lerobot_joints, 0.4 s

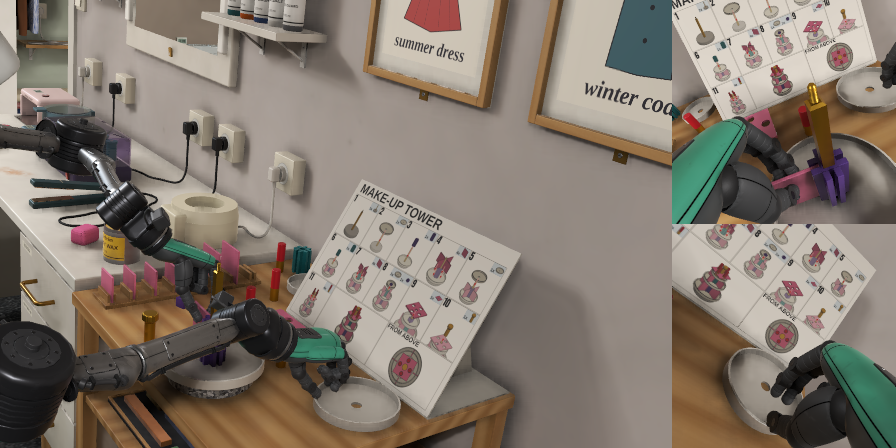R joints 60 62 -59 101 -144 35 -139, 646 -254 796, 34 7 -94, 91 20 35, 13, tips 15 33 125, 23 61 125, 7 61 126, -10 40 66, -22 39 59. L joints 91 26 -90 115 34 -82 112, 505 -57 835, 13 -32 -94, -97 -22 -5, 4, tips 15 -36 124, 24 -54 126, 7 -55 125, -10 -42 56, -22 -41 51. Torso joints 166. Base. Camera 171 -1254 1432, 40 86 -32, 92 -38 11
{"right_j1.pos": 60.1, "right_j2.pos": 61.7, "right_j3.pos": -59.1, "right_j4.pos": 100.9, "right_j5.pos": -144.1, "right_j6.pos": 35.0, "right_j7.pos": -138.8, "right_grip.pos": 13, "right_thumb_x.pos": 15.3, "right_thumb_y.pos": 32.9, "right_thumb_z.pos": 124.5, "right_index_x.pos": 23.5, "right_index_y.pos": 60.7, "right_index_z.pos": 125.4, "right_middle_x.pos": 6.6, "right_middle_y.pos": 60.9, "right_middle_z.pos": 125.6, "right_ring_x.pos": -10.0, "right_ring_y.pos": 40.2, "right_ring_z.pos": 65.9, "right_little_x.pos": -21.7, "right_little_y.pos": 38.9, "right_little_z.pos": 59.4, "left_j1.pos": 90.6, "left_j2.pos": 26.3, "left_j3.pos": -90.2, "left_j4.pos": 115.5, "left_j5.pos": 33.8, "left_j6.pos": -82.1, "left_j7.pos": 111.8, "left_grip.pos": 4, "left_thumb_x.pos": 15.0, "left_thumb_y.pos": -36.0, "left_thumb_z.pos": 124.0, "left_index_x.pos": 23.6, "left_index_y.pos": -54.3, "left_index_z.pos": 125.6, "left_middle_x.pos": 7.4, "left_middle_y.pos": -54.9, "left_middle_z.pos": 125.3, "left_ring_x.pos": -9.9, "left_ring_y.pos": -42.3, "left_ring_z.pos": 56.2, "left_little_x.pos": -21.7, "left_little_y.pos": -41.4, "left_little_z.pos": 50.7, "t1.pos": 166.4, "forward.pos": 0.0, "left.pos": 0.0, "turn_left.pos": 0.0}

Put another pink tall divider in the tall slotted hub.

{"right_j1.pos": 60.1, "right_j2.pos": 61.7, "right_j3.pos": -59.1, "right_j4.pos": 100.9, "right_j5.pos": -144.1, "right_j6.pos": 35.0, "right_j7.pos": -138.8, "right_grip.pos": 14, "right_thumb_x.pos": 15.4, "right_thumb_y.pos": 32.7, "right_thumb_z.pos": 124.6, "right_index_x.pos": 23.6, "right_index_y.pos": 61.2, "right_index_z.pos": 125.9, "right_middle_x.pos": 6.6, "right_middle_y.pos": 61.1, "right_middle_z.pos": 125.7, "right_ring_x.pos": -10.0, "right_ring_y.pos": 40.1, "right_ring_z.pos": 66.4, "right_little_x.pos": -21.4, "right_little_y.pos": 39.6, "right_little_z.pos": 59.2, "left_j1.pos": 90.6, "left_j2.pos": 26.3, "left_j3.pos": -90.2, "left_j4.pos": 115.5, "left_j5.pos": 33.7, "left_j6.pos": -82.1, "left_j7.pos": 111.8, "left_grip.pos": 17, "left_thumb_x.pos": 14.9, "left_thumb_y.pos": -31.4, "left_thumb_z.pos": 124.0, "left_index_x.pos": 23.6, "left_index_y.pos": -61.8, "left_index_z.pos": 125.6, "left_middle_x.pos": 6.8, "left_middle_y.pos": -61.9, "left_middle_z.pos": 125.3, "left_ring_x.pos": -9.8, "left_ring_y.pos": -40.5, "left_ring_z.pos": 62.4, "left_little_x.pos": -21.7, "left_little_y.pos": -39.2, "left_little_z.pos": 55.9, "t1.pos": 166.4, "forward.pos": 0.0, "left.pos": 0.0, "turn_left.pos": 0.0}
